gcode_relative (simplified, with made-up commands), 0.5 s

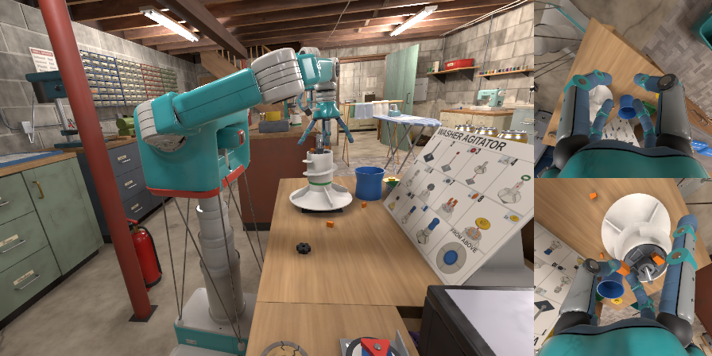R 451 -6 239, 1 0 -100, -14 99 0, 13, tips 0 -13 122, 85 0 118, 0 14 122, -78 0 121. L 379 335 335, 0 1 -100, 5 100 1, 44, tips 0 29 123, 29 0 123, 0 -29 123, -29 0 123. Base. Camera 455 -812 380, -24 92 -30, 97 23 -8

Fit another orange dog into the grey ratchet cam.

T1 G91 G1 X4.6 Y33.8 Z-3.4 A0.0 B0.0 C0.0 S0.0
T2 G91 G1 X0.0 Y0.0 Z0.0 A0.0 B0.0 C0.0 S44.2
